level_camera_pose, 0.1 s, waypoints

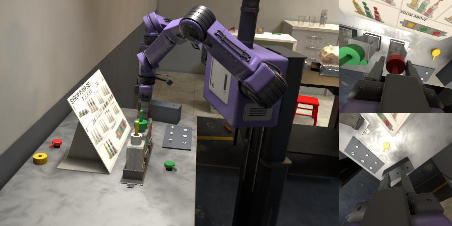R -55 444 1726, 0 100 0, -80 0 61, 32. L -55 546 1449, 0 100 0, 2 0 100, 59. Base. Camera 705, 3 35 94, 100 -8 0
R486611682500600500420500561032 L486637612500600500502500600059 B500500500

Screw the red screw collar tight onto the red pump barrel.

R486611682500600500421500562032 L486637612500600500422500562060
